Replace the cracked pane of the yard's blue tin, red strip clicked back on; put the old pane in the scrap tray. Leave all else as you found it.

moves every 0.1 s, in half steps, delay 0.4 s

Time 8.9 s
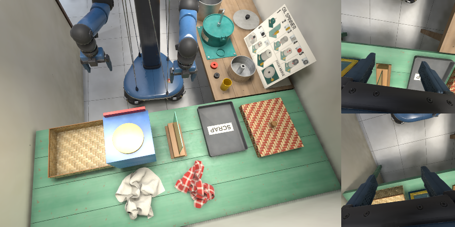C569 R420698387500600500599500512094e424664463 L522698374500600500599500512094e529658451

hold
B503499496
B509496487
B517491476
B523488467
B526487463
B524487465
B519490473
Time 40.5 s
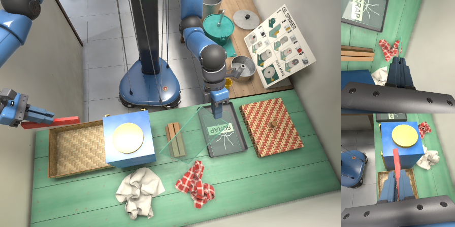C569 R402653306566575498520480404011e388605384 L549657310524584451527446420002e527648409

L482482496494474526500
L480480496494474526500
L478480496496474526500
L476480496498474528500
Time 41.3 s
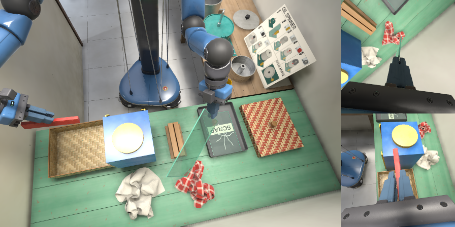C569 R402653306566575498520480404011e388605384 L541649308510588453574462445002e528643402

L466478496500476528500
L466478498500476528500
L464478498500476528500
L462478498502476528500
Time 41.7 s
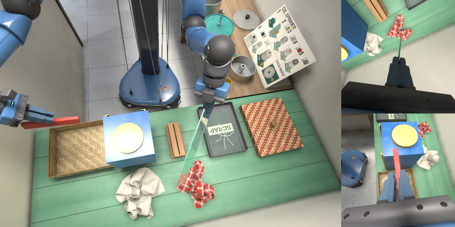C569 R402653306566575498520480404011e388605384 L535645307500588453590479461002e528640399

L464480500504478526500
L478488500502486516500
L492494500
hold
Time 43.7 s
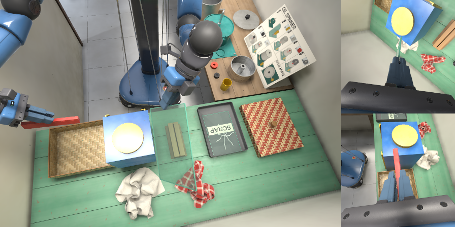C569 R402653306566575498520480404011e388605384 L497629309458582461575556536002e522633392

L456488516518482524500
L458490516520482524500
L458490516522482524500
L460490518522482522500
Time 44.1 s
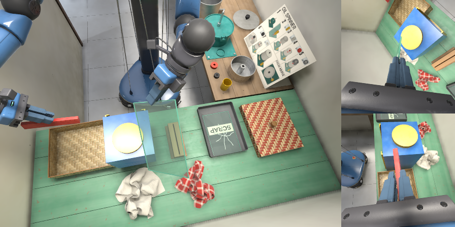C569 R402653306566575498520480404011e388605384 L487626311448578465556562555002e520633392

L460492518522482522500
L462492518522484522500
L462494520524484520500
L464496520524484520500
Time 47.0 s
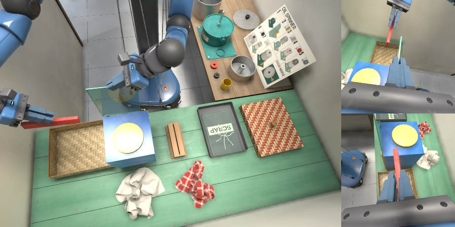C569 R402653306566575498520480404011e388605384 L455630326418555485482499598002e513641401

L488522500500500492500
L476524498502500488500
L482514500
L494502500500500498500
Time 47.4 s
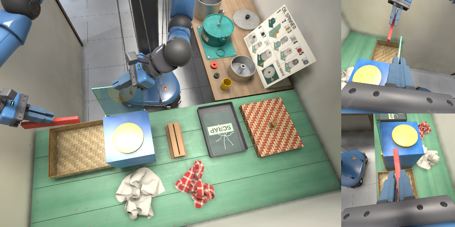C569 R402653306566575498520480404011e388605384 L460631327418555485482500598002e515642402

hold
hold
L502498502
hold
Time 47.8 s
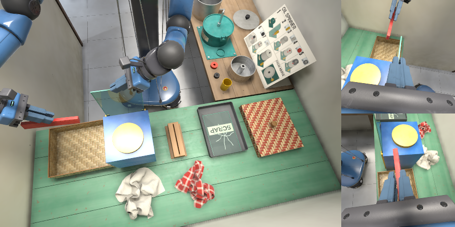C569 R402653306566575498520480404011e388605384 L456635326421559486482500598002e513642402

L496518502500500498500
L488554502500502496500
L486584504500502496500
L494598504502500498500
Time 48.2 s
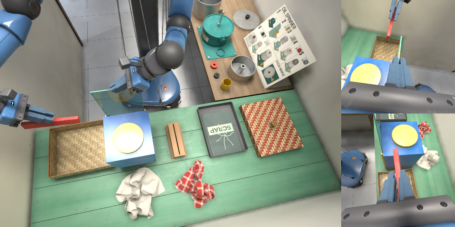C569 R402653306566575498520480404011e388605384 L456635326421559486482500598002e513642402

L500604502
L502606502
L502602502
L502600502
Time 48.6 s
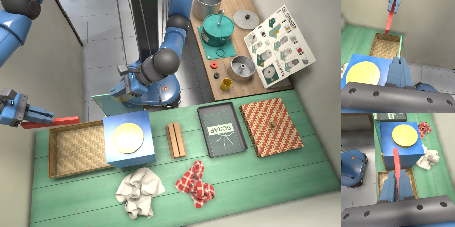C569 R402653306566575498520480404011e388605384 L454646327422561486483500599002e512645406

L500586502
L500564502
L502542502
L502524502
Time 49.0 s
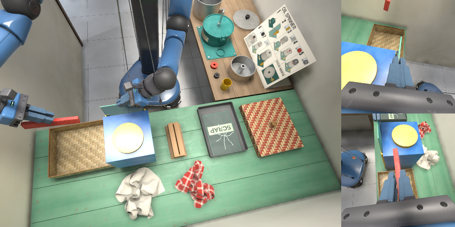C569 R402653306566575498520480404011e388605384 L454670327422561487483500599002e513650412

L500512502500500500532
hold
hold
hold
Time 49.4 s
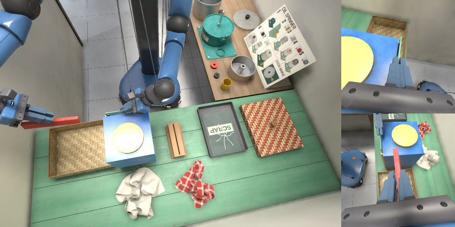C569 R402653306566575498520480404011e388605384 L454686327422561487483500598002e514651414

hold
hold
hold
hold
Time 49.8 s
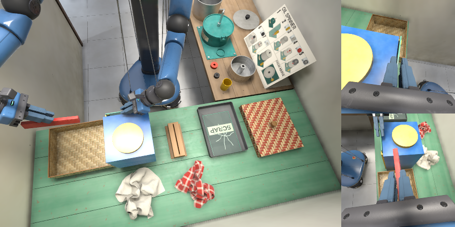C569 R402652306566575498520480404011e388605384 L454687327422561486483500598017e514651414

hold
R520512510502502500500 L522476504500500500522
R540526522506502500500 L546452506
R560536531508500500500 L564444509
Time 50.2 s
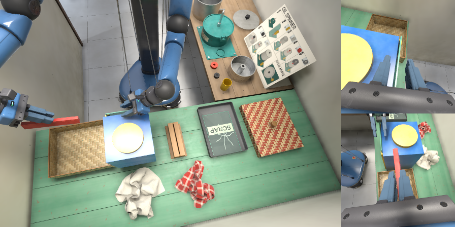C569 R402653306566575498520480404011e388605384 L454687327422561487483500598034e514651414

R574538537508500500500 L574448515500500500500
R580540539508500498500 L580454517
R582538537508500498500 L582458515
R580536533506500500500 L576466513
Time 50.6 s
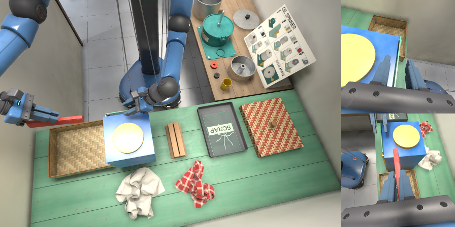C569 R406656308566575499519482403011e391612386 L459682327422561486482500598038e516652415

R582536531506500500500 L566472511
R584534529508500498500 L540484508
R584530527508502498500
R586526525508502498500
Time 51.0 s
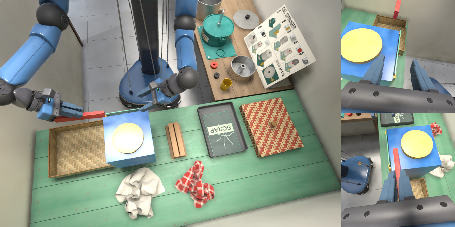C569 R424664316566575503519488403011e400627393 L476671331422561486482500598056e522653417

R584522523508500498500
R574518519508500500500
R556514514508502500500
R530508508
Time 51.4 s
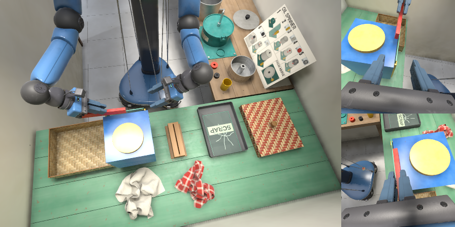C569 R442672323566575507518493402011e409635398 L486668332422561486482500598056e525653417

R510502504
hold
hold
R498498500
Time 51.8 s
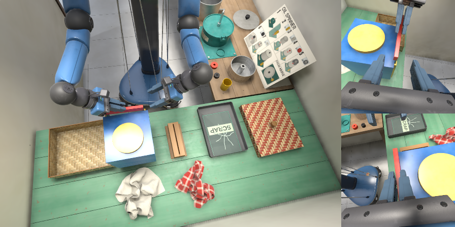C569 R457676327566574511518498402011e417638400 L485668332422561486483500598056e525653417

hold
R500498500
R498498500
R498498500
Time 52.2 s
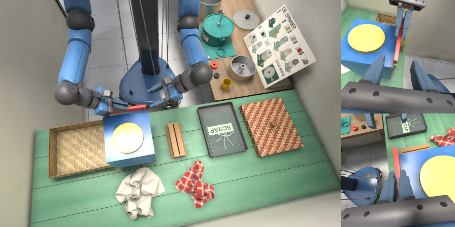C569 R460677328567574511517500401011e417638401 L485668332422561486483500598056e525653417

hold
hold
R502508502504500484500
R504516504506500472500
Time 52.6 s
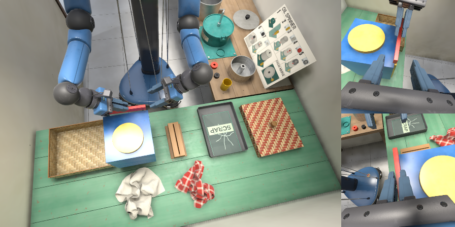C569 R460677327567574511517500401011e417638401 L486668332422561486483500598056e525653417

R502518504504500480500
R500524504
R498526504
R494528502
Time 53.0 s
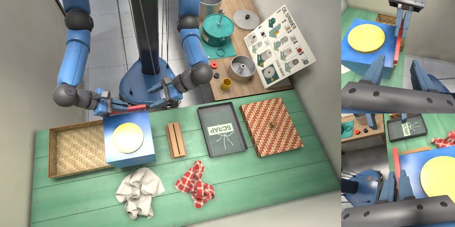C569 R460677328573567513517500401011e416637400 L486668332422561486483500598056e525653417

R492532500504500500500
R492534500504500494500
R494532502
hold
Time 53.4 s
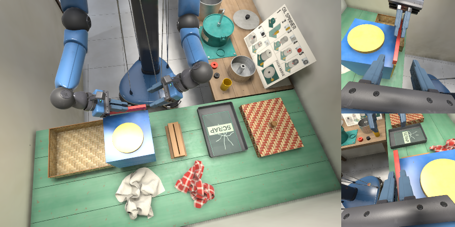C569 R460677328577562513517499402011e414636399 L486667333422561486483500598056e525653417

L498502494
hold
R494530502
R496518502
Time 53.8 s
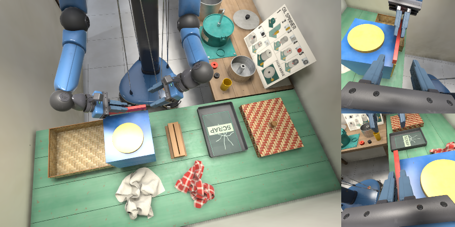C569 R460678328581557513517498402011e413635398 L486667333422561486482500598056e526653417

R498502502502500510500
R502490502500498512500
R506478502498498510500
R506482504500500506500
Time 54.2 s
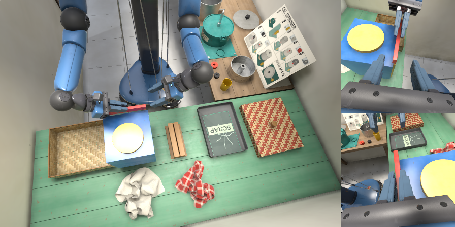C569 R460678328581557513517498402011e413635398 L486667333422561486483500598056e525653417

hold
hold
hold
hold
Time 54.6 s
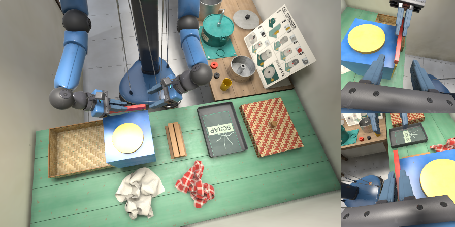C569 R460676327576563514518500402011e415637400 L485668332422562487483500598056e525653417

hold
hold
R500500500
hold
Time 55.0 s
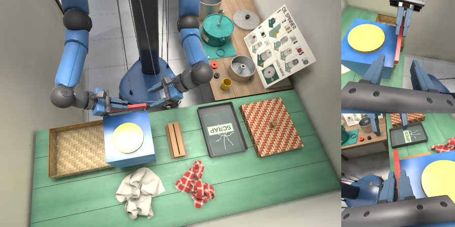C569 R460675328576563514518500402011e415637400 L486668333422561486483500598056e525653417

hold
hold
hold
R502514502498500504500
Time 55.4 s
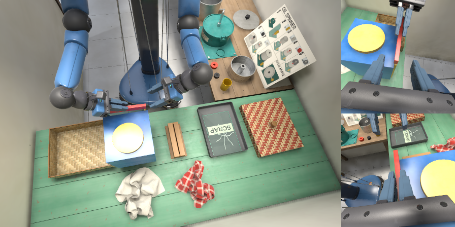C569 R460676328576563514518500402011e415637400 L485668332422561486483500598056e525653417

R506526504498500508500
R506524504
R502516504
R496508500
R492504498
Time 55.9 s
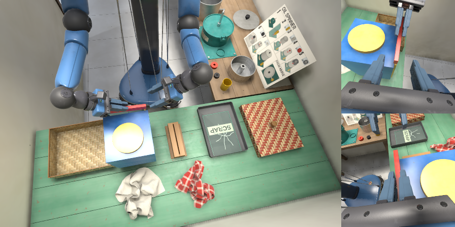C569 R460677328575564513518500402011e415637400 L485668332422561486483500598056e525653417

R492508498500500494500
R496510500502500490500
R496512502502500492500
hold
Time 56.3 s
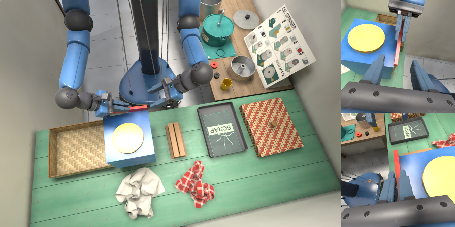C569 R461681328574566513518500402011e416637400 L486668332422561486483500598056e525653417

R498512500
hold
R500510500
R502498502502500504500
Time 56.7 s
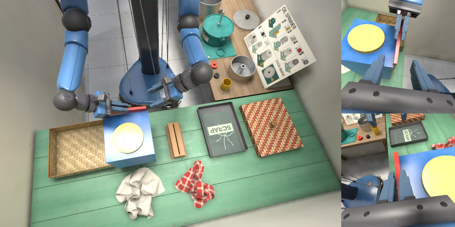C569 R460681328577562513518499402011e414636399 L486667333422561486483500598056e525653417

R504482502500500506500
R506472502498500508500
R508472502498500508500
R506482504
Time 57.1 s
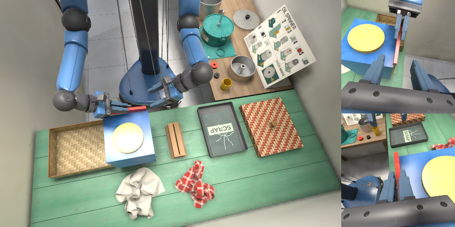C569 R460681328578562514518499402011e414636399 L486668333422561486483500598056e525653417

hold
hold
hold
R494506496502500494500
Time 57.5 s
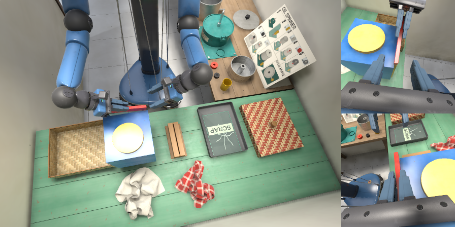C569 R461677328574566513518500402011e416638400 L485668332422561486483500598056e525653417

R488510496504502486500
R486510498504502482500
R486508498502500484500
R490510498502500486500
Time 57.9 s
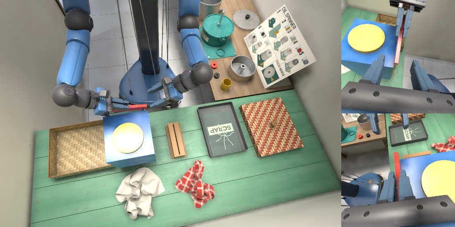C569 R461676328574566513518500402011e416638401 L486668332422561486483500598056e525653417

R494512500502502488500
R498508500
R500502500500500498500
hold
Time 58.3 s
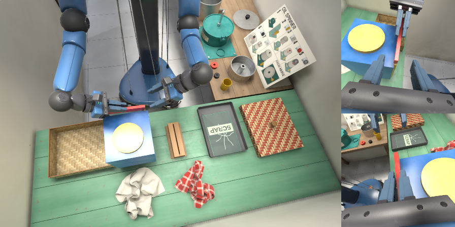C569 R458678328581557515517500402011e413636399 L486668332422561486483500598056e525653417

hold
hold
hold
R502498502
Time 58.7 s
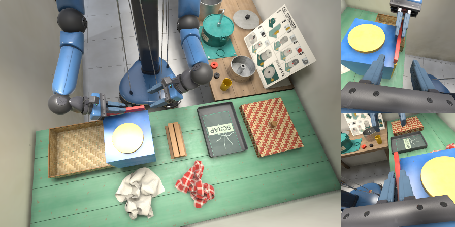C569 R458680327584552514517500401011e411634397 L485668332422561486483500598056e525653417

hold
R502500502500498500500
R500500502
hold
hold
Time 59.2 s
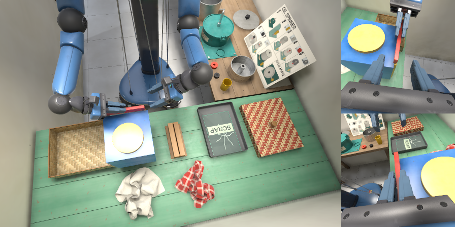C569 R458680327584552514517500401011e412635398 L485668332422561486483500598056e525653417

R502512502
R504524502
R504526500
R500526500
R500530502
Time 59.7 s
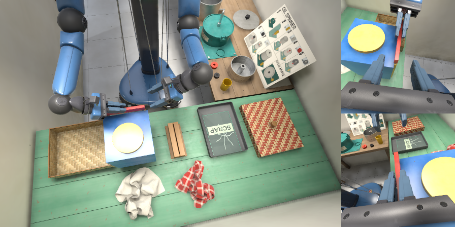C569 R458680328584552515518500402011e412634397 L486668332422561486483500598056e525653417

R500536502
hold
hold
R502536502
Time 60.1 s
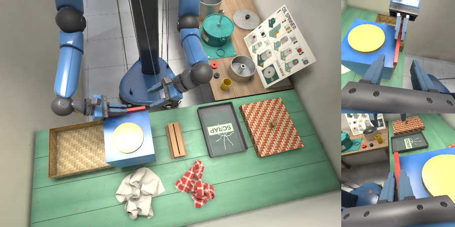C569 R458683328585551515518499402011e412632395 L485667333422561486483500598056e525653417

hold
R502534502
R502522502
R502510500
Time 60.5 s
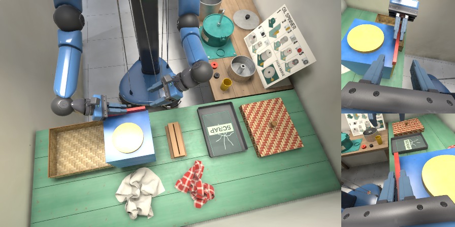C569 R458683328586549515518499402011e411630394 L486667334422561486483500598056e525653417

R502502500
R502496502
hold
hold
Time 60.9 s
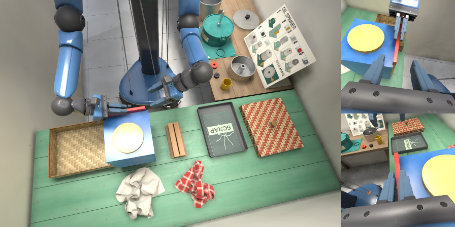C569 R458683328585550515518499402011e411631395 L486668333422561486483500598056e525653417

R500494500
hold
hold
R500498502
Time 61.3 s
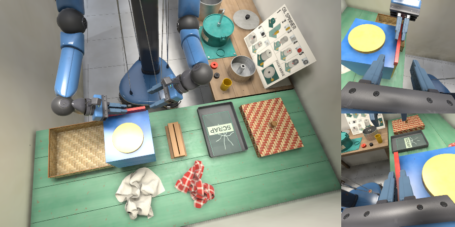C569 R458683328584552515518500402011e412634397 L485668332422561486483500598056e525653417

R500502502500500500526
hold
hold
hold
hold
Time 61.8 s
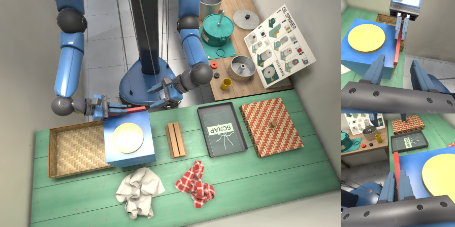C569 R458683327584552515517500402011e412633396 L486668332422561486483500598056e525653417

hold
hold
hold
R496496502500500500519
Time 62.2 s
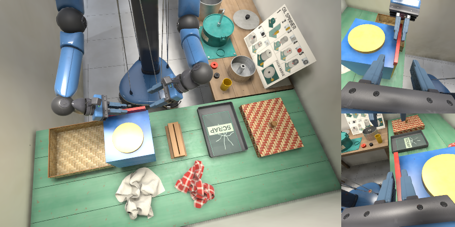C569 R458683328584552515517500402024e412633396 L485668332422561486483500598056e525653417

R478470498
R458444492
R440432489
R428432489
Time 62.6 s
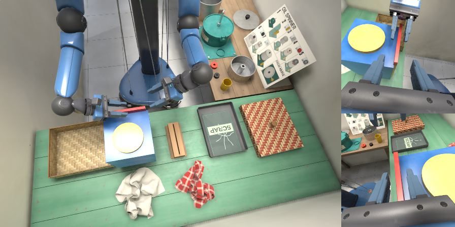C569 R458683328584552515517500402044e412633396 L486668332422561486483500598056e525653417

R428442489
R440454491
R466476494
hold
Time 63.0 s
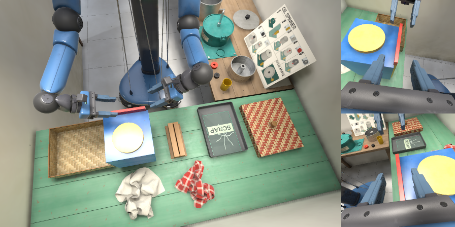C569 R448671326584552515517500401056e408633396 L486668332422561486483500598056e525653417

hold
hold
hold
hold
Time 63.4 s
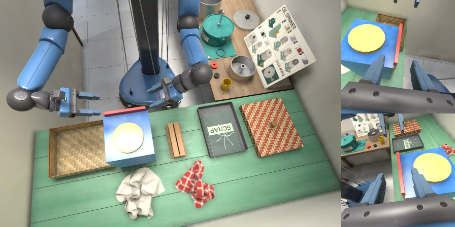C569 R437663324584552515517500402056e402629394 L485668332422561486483500598056e525653417

hold
hold
hold
hold
hold
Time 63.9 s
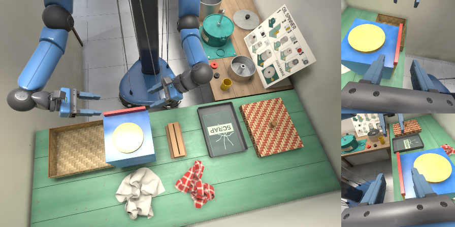C569 R438663324584552515517500402056e402629394 L486668332422561486483500598056e525653417

hold
hold
hold
hold
